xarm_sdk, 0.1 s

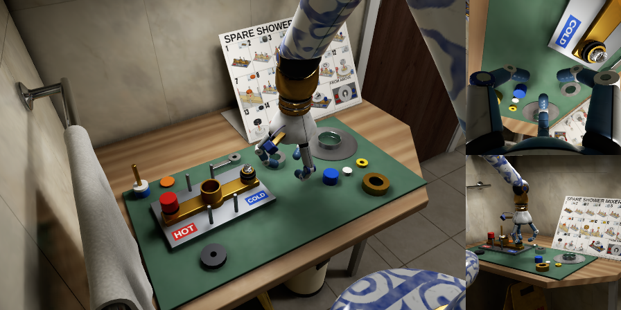R 498 -40 86, 1 0 -100, 100 -6 1, 47, tips 0 -32 133, 27 15 132, -27 16 133. Camera 76 300 566, 69 -34 -64, -48 -87 -6
arm.set_servo_cartesian([497.6, -39.9, 85.6, 179.3, -0.3, 86.4])
arm.set_gripper_position(282)
arm.move_thumb(0.0, -31.6, 132.7)
arm.move_index(27.5, 15.5, 132.5)
arm.move_middle(-27.3, 15.9, 132.6)

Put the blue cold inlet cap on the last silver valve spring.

arm.set_servo_cartesian([485.8, -95.4, 75.3, 179.4, 0.2, 100.9])
arm.set_gripper_position(281)
arm.move_thumb(0.0, -31.7, 132.7)
arm.move_index(26.9, 15.0, 132.8)
arm.move_middle(-27.4, 16.0, 132.6)
